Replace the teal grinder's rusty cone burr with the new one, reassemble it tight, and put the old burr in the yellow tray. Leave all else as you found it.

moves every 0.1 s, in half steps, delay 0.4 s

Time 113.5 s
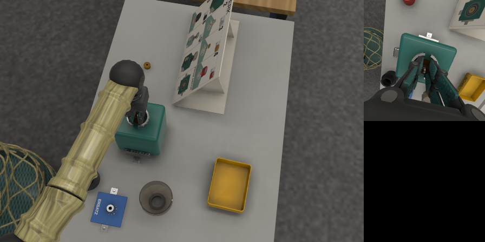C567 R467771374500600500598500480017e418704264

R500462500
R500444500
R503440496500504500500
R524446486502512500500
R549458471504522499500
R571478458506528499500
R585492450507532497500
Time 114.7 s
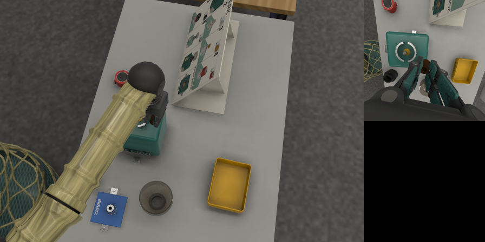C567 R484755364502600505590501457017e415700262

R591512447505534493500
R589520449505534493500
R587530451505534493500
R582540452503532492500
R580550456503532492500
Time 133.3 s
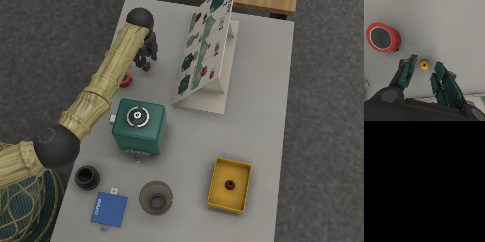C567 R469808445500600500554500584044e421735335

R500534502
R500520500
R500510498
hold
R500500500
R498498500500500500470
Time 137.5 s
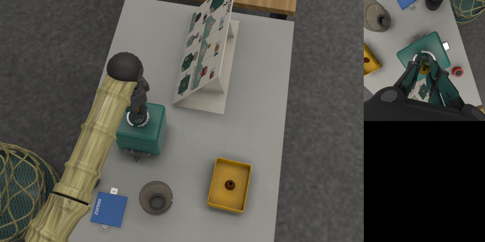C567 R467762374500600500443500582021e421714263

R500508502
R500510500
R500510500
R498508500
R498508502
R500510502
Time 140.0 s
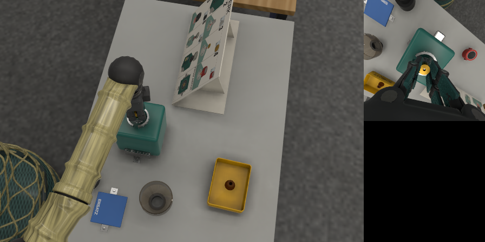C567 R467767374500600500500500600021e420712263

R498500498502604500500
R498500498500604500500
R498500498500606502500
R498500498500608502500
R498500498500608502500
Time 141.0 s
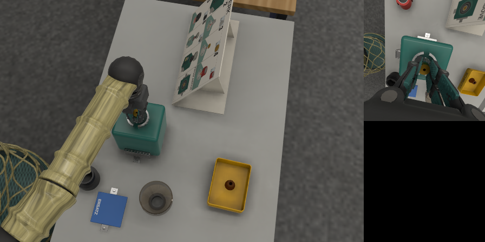C567 R467767374500600500592500462021e414696266

R498500500500608502500
R498500500500610502500
R498500500500610500500
R498500500500610500500
R498500500500608502500
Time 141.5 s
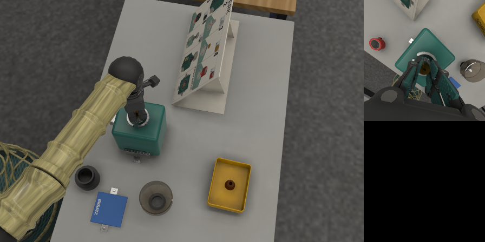C567 R467767374500600500515500401021e410686271

R498500500500610502500
R498500500500610500500
R498500500500610500500
R498500500500584502500
R498500500498542502500
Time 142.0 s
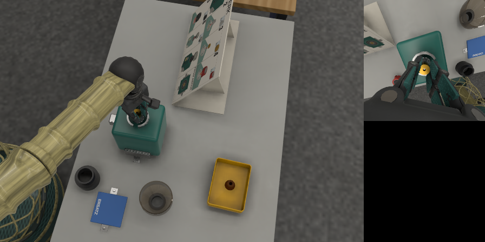C567 R467767374500600500424500435021e403674278

hold
hold
R498500500500500500514
hold
hold
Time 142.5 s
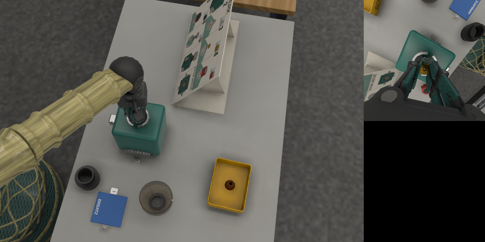C567 R467767374500600500400500499021e397665287

hold
R500500500500492500500
R500500500500454500500
R500500500500414500500
R500500500500394500500
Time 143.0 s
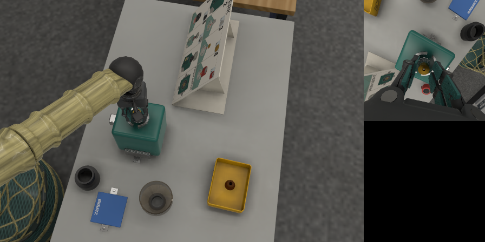C567 R467767374500600500400500499035e397665287

R500500500500390500500
R500500502500390500500
R500502500500392498500
R500502500500392498500
R500500500498390500500
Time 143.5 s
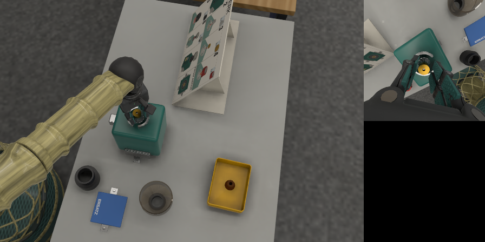C567 R467767374500600500420500440035e401671280

R500500502498390500500
R500500502500392500500
R500500500500390500500
R500500500500390500500
R500502502500392500500
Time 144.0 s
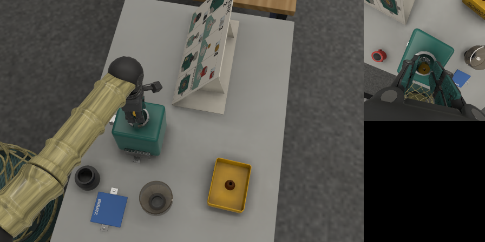C567 R467767374500600500509500400035e409684272

R500500500500392500500
R500500500500390500500
R500500500500390500500
R500500502498392498500
R500500502500396498500
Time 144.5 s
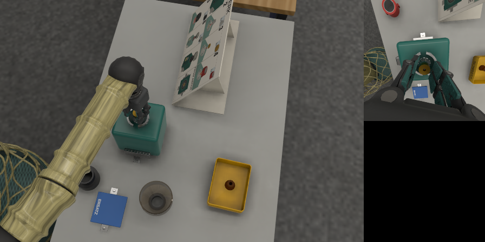C567 R467767374500600500589500455035e414695267

R498500500500396500500
R500502500498396500500
R500500502498396500500
R500500502500396500500
R500500500500396500500
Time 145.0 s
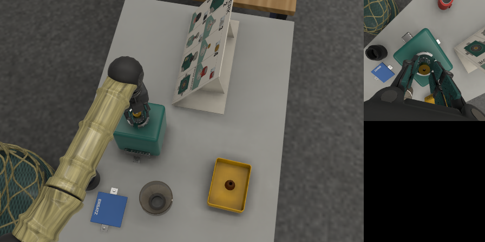C567 R467767374500600500586500551035e417704264

R500502500500396500500
R500502502500396498500
R500500502500396498500
R498500500498418500500
R500500502498460500500
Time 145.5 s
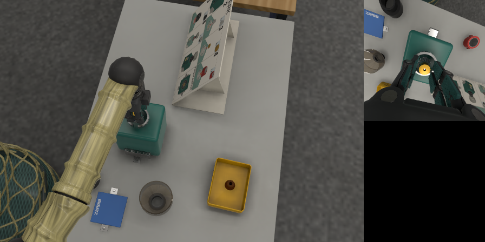C567 R467767374500600500506500600035e420711263

R500500502500490500500
hold
hold
R498500500500500500479
hold
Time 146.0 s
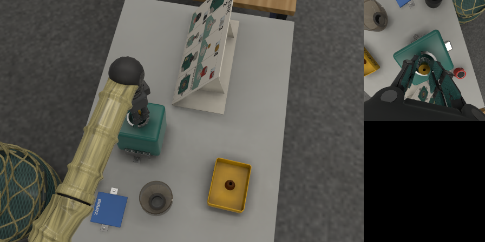C567 R467767374500600500443500583035e421716263

hold
hold
hold
hold
R500500502500524500490
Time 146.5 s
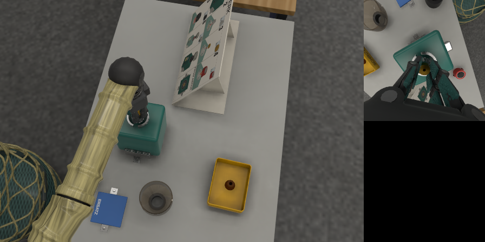C567 R467767374500600500443500582021e421716262

R500500502500566500500
R500500502500594500500e496484501
R500500500500602500500
R500500500500604500500
R500498500500606502500
R500498500502604502500
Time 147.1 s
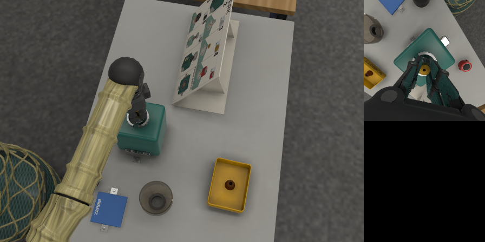C567 R467767374500600500472500596021e421714263

R500498500500604500500
R500498500500604500500
R500498500500604500500
R500498500500604500500
R500498500500606500500
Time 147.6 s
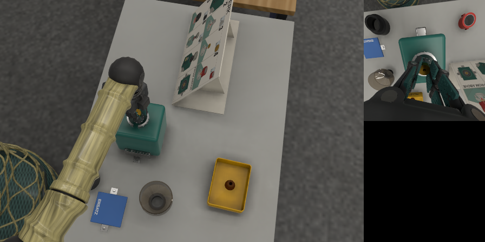C567 R467767374500600500563500578021e419708263

R498498500500610500500
R498498500500610500500
R498498500500608500500
R498498500502608500500
R498498500502610500500
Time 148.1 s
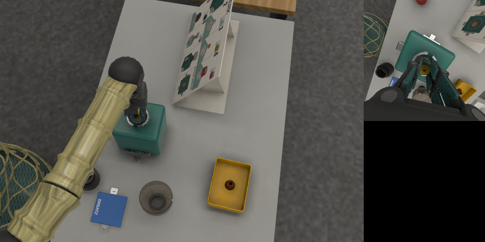C567 R467767374500600500600500491021e416699265

R498498500502610502500
R498498500500610502500
R498498500500610500500
R498498500500608500500
R498498500500608502500
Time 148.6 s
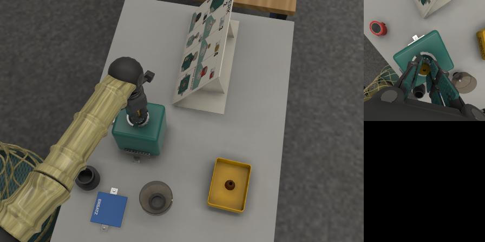C567 R467767374500600500544500410021e412689269

R498498500500610500500
R498498502500610500500
R498500502500610500500
R498500502500608500500
R500500502500602502500
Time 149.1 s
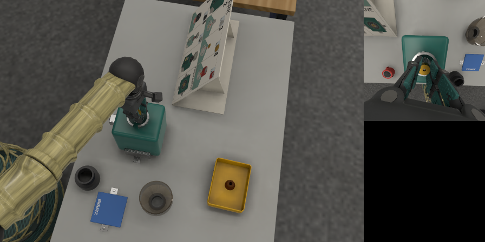C567 R467767374500600500447500415021e406678275

R500500502500566502500
R500500502500524500500
hold
hold
R500498502500498500514
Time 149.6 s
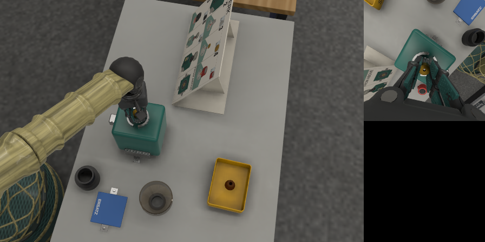C567 R467767374500600500400500495021e398667285

hold
hold
R498500500500500500500
R498500500500494500500
R500500500500456500500
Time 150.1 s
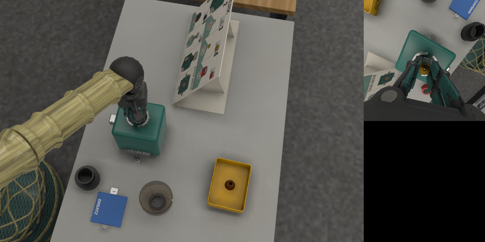C567 R467767374500600500400500499033e397666286

R500500500500414500500
R500502498500394500500
R500500498500390500500
R500500500500390500500
R500500500500392498500
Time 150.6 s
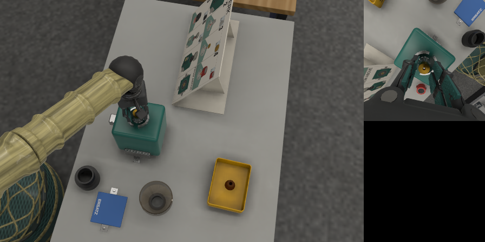C567 R467767374500600500403500477035e399667285

R500500500500390498500
R498500500498390500500
R500500500498390500500
R500500500500392500500
R500500500500392500500
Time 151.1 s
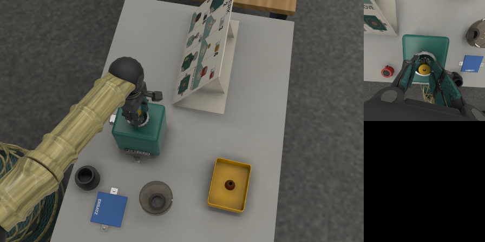C567 R467767374500600500469500405035e407679274

R500500500500390500500
R500500502500390500500
R500500500500392500500
R500500500500390500500
R500502502500390500500
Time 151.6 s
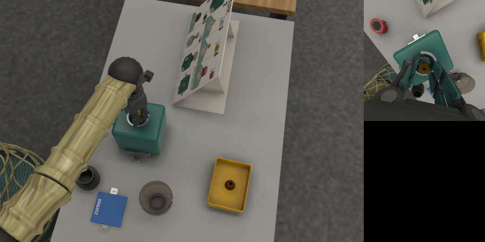C567 R467767374500600500565500424035e412691268

R500502502498392498500
R500500502498394498500
R500498500500396500500
R500500500500398500500
R500502500500396500500
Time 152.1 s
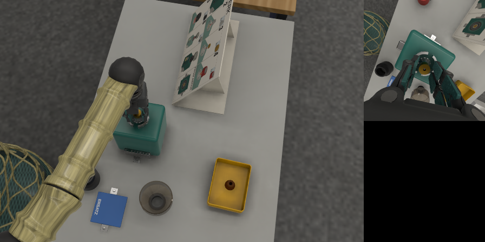C567 R467767374500600500599500515035e417701265

R498502502498394500500
R500500502498396500500
R500500502500396500500
R500500502500396500500
R500500500500396498500e509530497
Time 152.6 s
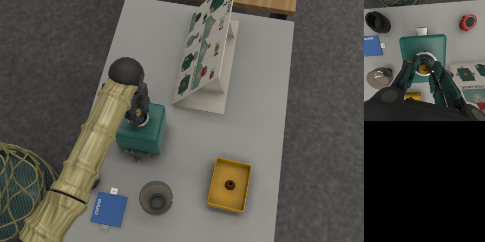C567 R467767374500600500543500590035e419709263

R500500502500420498500
R498500500500460500500
hold
hold
hold
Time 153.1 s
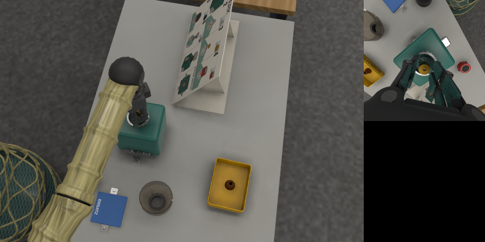C567 R467767374500600501452500588035e421716263

R500500502500500500479
hold
R500500500
hold
R500500500500524500500
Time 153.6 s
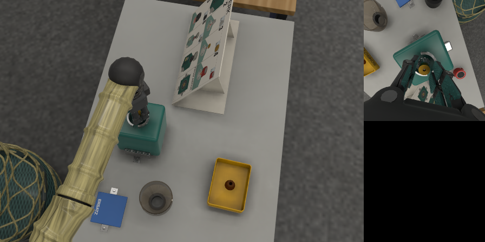C567 R467767374500600500444500583034e422717262

R500500500500564500500
R500500502500594500490
R500500500500604500500
R500500500500604500500
R500500500500604502500
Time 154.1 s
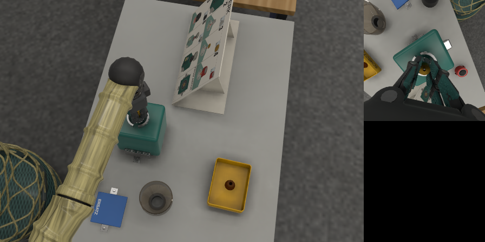C567 R467767374500600500455500589021e422717263

R500500500500604502500
R500500500500604500500e491476503
R500498500500604500500
R500498500500604500500
R500498500500604500500
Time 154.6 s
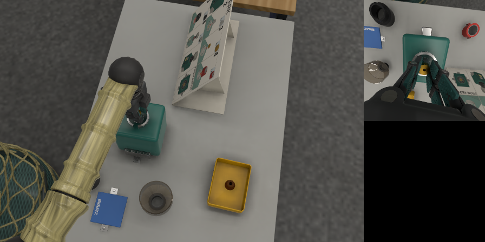C567 R467767374500600500547500588021e420710263

R500498500500604500500
R498498500500604500500
R498498500500606500500
R498498500500610500500
R498498500500610500500
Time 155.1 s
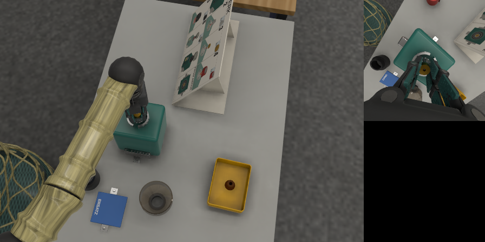C567 R467767374500600500599500511021e417702265

R498498500500610500500
R498498500500608500500
R498498500502608500500
R498498500502610500500
R498498500500610502500
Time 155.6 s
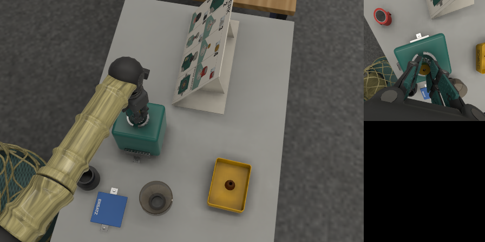C567 R467767374500600500563500422021e413693268

R498498500500610502500
R498498500500610500500
R498498502500610500500
R498500502500610500500
R498500502500610502500
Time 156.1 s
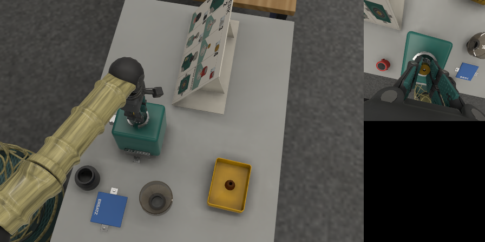C567 R467768374500600500467500406021e408682273

R500500502500604502500
R500500502498568500500
R500498502498526500500
hold
hold
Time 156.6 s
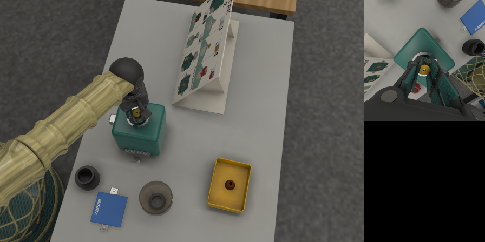C567 R467768374500600501402500478021e401670281

R500498500500500500514
hold
hold
hold
R498500502500478500500
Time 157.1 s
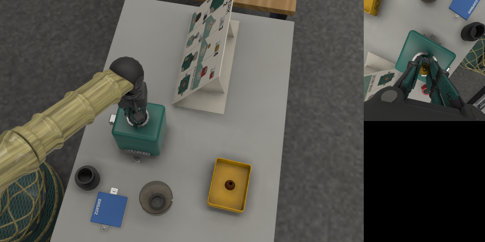C567 R467768374500600500400500499021e398667286

R498500502500436500500
R500502498500404500500
R502502498500392500500
R500500500500390500500
R498500502500390500500
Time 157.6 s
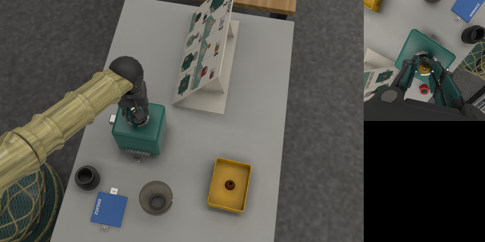C567 R467767374500600500401500487035e398667285

R498500500500392500500
R500500498500392500500
R500500500500390498500
R500500502500390498500
R500500500498392500500
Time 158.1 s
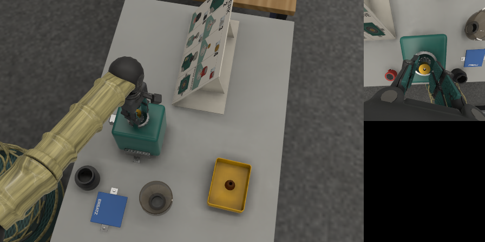C567 R467767374500600500458500409035e406679275

R500500500498390500500
R500500502500390500500
R500500500500390500500
R500502500500392500500
R500502502500394500500
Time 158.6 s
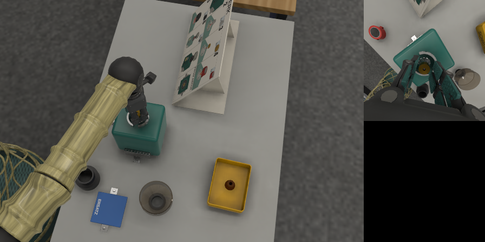C567 R467767374500600500555500416035e412690269

R500500502500396500500
R500500500500396498500
R500500500500396498500
R500500500498396500500
R500500502498396500500
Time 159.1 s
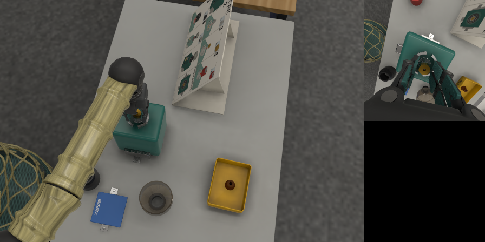C567 R467767374500600500600500501035e416700265

R500502502500396500500
R500500500500396500500
R500500500498396500500
R500500502498396498500e510530500
R498500502500396500500
